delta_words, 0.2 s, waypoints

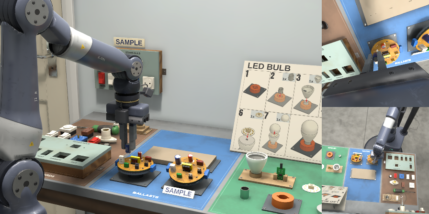R -95 478 1204, -1 100 -1, 92 0 -40, 14. Camera 561, 0 29 96, 100 1 0

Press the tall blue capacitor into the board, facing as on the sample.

R left 1 down 12 away 1 tipaway 0 close 14
